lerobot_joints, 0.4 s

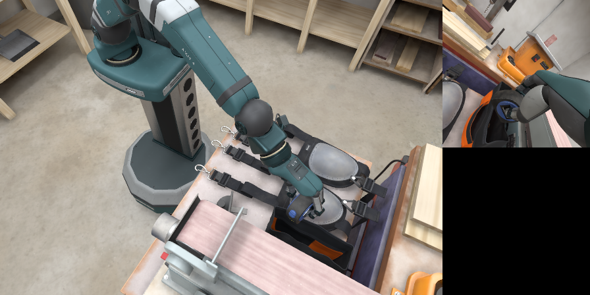R joints -72 43 74 11 -5, 276 722 1057, 13 23 -96, 23 94 26, 26, tips 15 26 124, 20 68 125, 4 68 125. Torso joints 650. Camera 571 683 1678, -46 -27 -85, -50 87 -1
{"j1.pos": -72.4, "j2.pos": 42.8, "j3.pos": 74.0, "j4.pos": 11.2, "j5.pos": -4.8, "grip.pos": 27, "thumb_x.pos": 14.8, "thumb_y.pos": 26.5, "thumb_z.pos": 124.4, "index_x.pos": 19.8, "index_y.pos": 67.9, "index_z.pos": 125.2, "middle_x.pos": 3.9, "middle_y.pos": 67.7, "middle_z.pos": 125.0, "t1.pos": 650.3}

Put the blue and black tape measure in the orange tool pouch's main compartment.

{"j1.pos": -73.3, "j2.pos": 56.8, "j3.pos": 49.4, "j4.pos": 21.5, "j5.pos": 2.0, "grip.pos": 12, "thumb_x.pos": 18.1, "thumb_y.pos": 58.9, "thumb_z.pos": 111.4, "index_x.pos": 19.8, "index_y.pos": 46.1, "index_z.pos": 117.4, "middle_x.pos": 4.4, "middle_y.pos": 57.2, "middle_z.pos": 121.2, "t1.pos": 650.4}
